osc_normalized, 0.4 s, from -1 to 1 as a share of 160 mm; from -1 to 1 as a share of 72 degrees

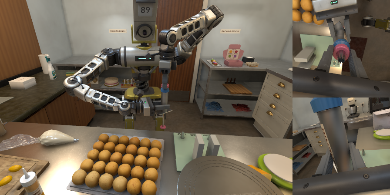R 369 91 189, -9 100 0, 100 9 0, 33. L 370 81 299, 0 0 -100, -95 31 0, 33. Base. Camera 1041 -57 560, -90 6 -44, 7 100 0

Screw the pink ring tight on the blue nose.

[0.000, 0.000, 0.000, 0.000, 0.000, 0.000, 1.00, -0.001, 0.000, -0.003, 0.000, 0.001, -0.359, 1.00, 0.000, 0.000, 0.000]
